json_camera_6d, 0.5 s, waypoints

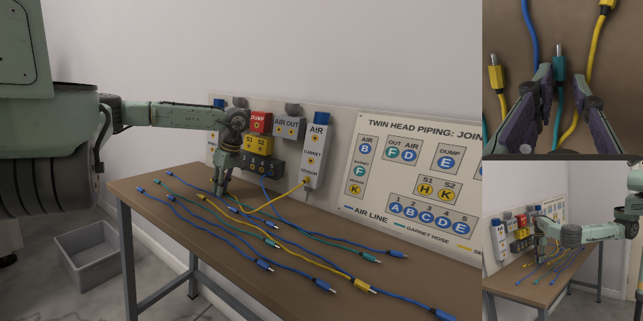R -69 97 794, -22 90 38, 67 -14 73, 23. Base. Camera 353, 8 -95 -29
{"arm": {"position": [-0.069, 0.097, 0.794], "rotation": [-0.712, -0.414, 0.567, 0.666, -0.141, 0.733], "gripper": 0.023}, "base": [0.000, 0.000, 0.000]}

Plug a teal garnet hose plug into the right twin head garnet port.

{"arm": {"position": [-0.069, 0.099, 0.793], "rotation": [-0.702, -0.442, 0.558, 0.676, -0.167, 0.718], "gripper": 0.023}, "base": [0.000, 0.000, 0.000]}
